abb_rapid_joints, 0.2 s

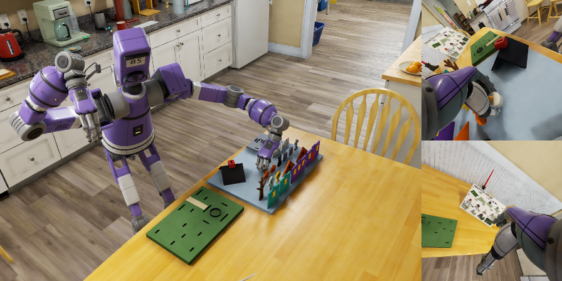R joints 152 60 -65 106 -89 115 -128, 418 -274 497, 0 0 -100, 99 -15 0, 96, tips 15 -12 123, 21 106 124, 4 106 125, -13 107 122. L joints 67 66 -40 67 111 -78 -86, 475 423 37, 0 -2 -100, -30 95 -2, 31, tips 15 -22 124, 24 -68 126, 6 -68 125, -10 -40 62. Torso joints 403. Base. Camera 1500 -505 1111, -71 44 -55, 56 83 -5
T_ROB_R: MoveAbsJ [151.9,59.8,-65.3,106.3,-89.1,115.3,-127.5], vmax, fine, tool0;
T_ROB_R: g_MoveTo 96.0;
T_ROB_R: Set_thumb [15.0,-12.0,123.1];
T_ROB_R: Set_index [21.1,105.6,124.2];
T_ROB_R: Set_middle [4.0,106.2,125.3];
T_ROB_R: Set_ring [-12.5,106.7,121.6];
T_ROB_L: MoveAbsJ [66.6,65.8,-40.4,66.6,110.8,-78.1,-86.0], vmax, fine, tool0;
T_ROB_L: g_MoveTo 31.1;
T_ROB_L: Set_thumb [14.9,-21.6,124.4];
T_ROB_L: Set_index [23.8,-67.7,125.6];
T_ROB_L: Set_middle [6.1,-67.7,125.3];
T_ROB_L: Set_ring [-10.2,-40.3,62.1];
Set_torso [402.9];
Set_base [0.0,0.0,0.0];

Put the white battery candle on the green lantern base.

T_ROB_L: MoveAbsJ [67.1,66.5,-40.1,67.6,110.9,-78.7,-85.1], vmax, fine, tool0;
T_ROB_L: g_MoveTo 15.9;
T_ROB_L: Set_thumb [15.9,-33.6,122.3];
T_ROB_L: Set_index [22.8,-59.7,123.6];
T_ROB_L: Set_middle [6.1,-62.7,123.3];
T_ROB_L: Set_ring [-10.2,-40.3,59.1];
Set_base [0.0,0.1,0.0];
